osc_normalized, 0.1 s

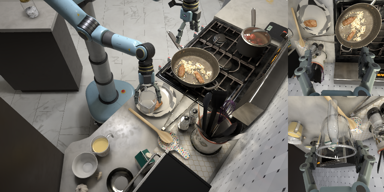R 662 -214 220, 41 -39 -82, 68 73 0, 86. L 626 105 370, 11 -5 -99, 6 100 -5, 104. Camera 965 -594 1036, -35 41 -85, 76 65 0

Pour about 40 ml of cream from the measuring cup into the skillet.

[0.042, 0.083, 0.061, -0.001, 0.001, 0.172, -0.47, 0.021, 0.014, -0.025, -0.065, -0.150, -0.086, -1.00]
